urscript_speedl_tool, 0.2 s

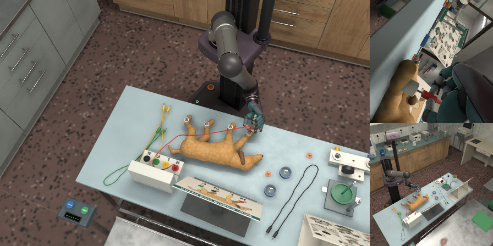R 195 1470 733, -55 15 -82, 83 -1 -56, 1, tips 18 35 106, 19 56 108, 6 45 62, -10 44 55, -22 42 50. Camera 1547, -6 88 47, 100 7 0

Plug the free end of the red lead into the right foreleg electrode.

speedl(in_tool([0.004, 0.000, 0.001, 0.00, 0.00, 0.00]), a=5)
rq_move(255)
set_thumb([0.000, 0.000, 0.000])
set_index([0.000, 0.000, 0.000])
set_middle([0.000, 0.000, 0.000])
set_ring([0.000, 0.000, 0.000])
set_little([0.000, 0.000, 0.000])
